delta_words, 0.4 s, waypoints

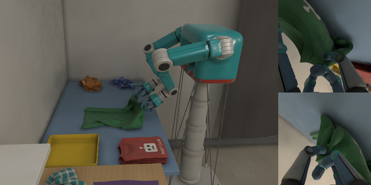R 12 678 1574, -77 63 -9, 12 0 -99, 0, tips 0 -4 120, -17 0 79, 0 10 124, -98 0 106. L 53 678 1370, -77 63 -9, 63 77 6, 0, tips 0 6 122, 99 0 106, 0 -7 122, 17 0 79. Base. Camera 786, 2 38 92, 100 -4 0

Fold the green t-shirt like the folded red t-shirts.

R right 30 down 36 away 4 tipaway 0 close 1t500505497i500500501m500493496r500500500 L right 33 down 35 away 4 tipaway 0 close 1t500495498i499500500m500508495r500500501 B500500500
